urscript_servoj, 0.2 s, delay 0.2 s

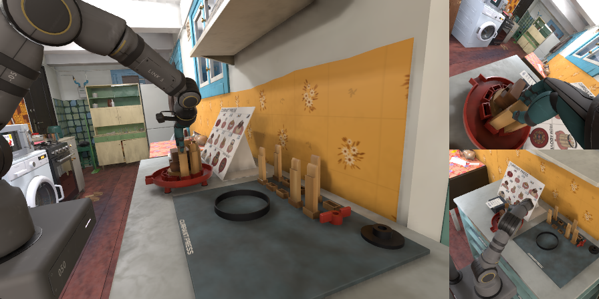R joints 10 31 41 96 32 46 -87, 432 297 150, -4 15 -99, -1 99 15, 17, tips 12 25 104, 18 54 105, 3 54 105. Torso joints 561. Base. Camera 356 -433 282, 29 93 -20, 95 -31 -8
servoj([0.1675, 0.5476, 0.7120, 1.6791, 0.5613, 0.7945, -1.5172])
rq_move(201)
set_thumb([0.012, 0.025, 0.104])
set_index([0.018, 0.054, 0.105])
set_middle([0.003, 0.054, 0.105])
set_torso([0.561])
set_base([0.000, 0.000, 0.0000])

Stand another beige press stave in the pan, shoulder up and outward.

servoj([0.2553, 0.4205, 0.6678, 1.6730, 0.6011, 0.8192, -1.3912])
rq_move(200)
set_thumb([0.012, 0.025, 0.105])
